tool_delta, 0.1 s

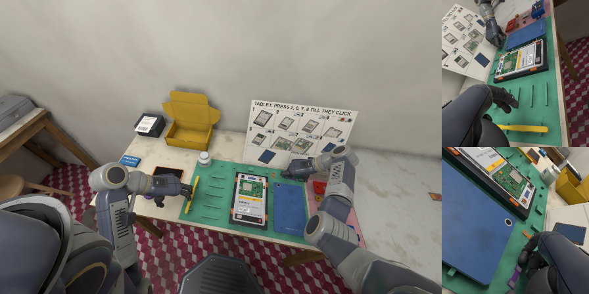R 328 700 372, 1 100 5, -97 0 22, 26, tips 16 19 107, 16 75 107, 7 44 74, -10 40 66, -21 39 59. L -159 574 224, 0 100 0, -94 1 -33, 78, tips 15 0 124, 24 -93 125, 6 -93 125, -10 -40 66, -21 -39 60. Base. Camera 696, 0 78 63, 100 0 0

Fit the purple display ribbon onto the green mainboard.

R500500501500500500493t500505500i500495501m500500500r500500500l500500500 L500500500500500500501t500500500i500500500m500499500r500500500l500500500 B500500500
